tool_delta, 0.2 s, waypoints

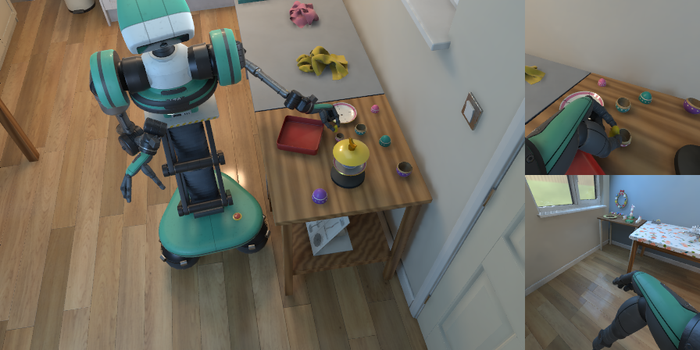R -462 1206 869, 21 84 -50, -92 0 -39, 96, tips 15 -12 123, 21 106 124, 4 106 125, -13 107 122, -28 104 102. L 228 1386 1308, 48 73 -49, -72 0 -70, 6, tips 15 -32 124, 15 -61 126, 6 -44 69, -10 -41 61, -22 -40 55. Base. Camera 1448, -4 79 61, 100 6 0

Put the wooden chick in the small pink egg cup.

R500500500 L503500503500500500494t501494499i501505499m500500500r500500500l500500500 B500500500
